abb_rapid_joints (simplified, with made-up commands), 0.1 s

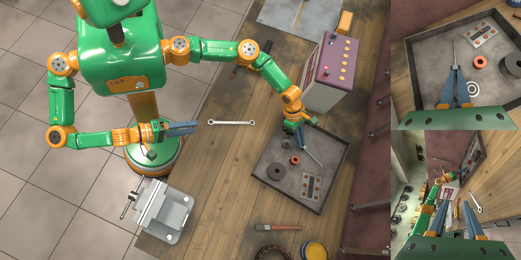R joints 58 17 -70 107 -90 32 57, 299 187 161, -7 97 -21, 12 -20 -97, 35. L joints 87 86 -106 55 -78 37 -3, 380 595 27, 52 31 -79, 50 -87 -1, 6. Torso joints 770. Camera 636 104 964, -37 10 -92, 19 98 4
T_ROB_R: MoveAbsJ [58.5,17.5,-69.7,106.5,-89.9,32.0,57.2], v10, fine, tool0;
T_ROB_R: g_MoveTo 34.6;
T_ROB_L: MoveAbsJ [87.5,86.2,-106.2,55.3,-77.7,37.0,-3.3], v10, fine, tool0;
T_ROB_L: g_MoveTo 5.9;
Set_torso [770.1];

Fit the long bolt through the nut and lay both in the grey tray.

T_ROB_R: MoveAbsJ [58.5,17.4,-69.7,106.5,-89.9,32.0,57.1], v10, fine, tool0;
T_ROB_L: MoveAbsJ [87.2,86.1,-106.4,55.1,-77.2,36.7,-3.7], v20, fine, tool0;
T_ROB_L: g_MoveTo 0.3;
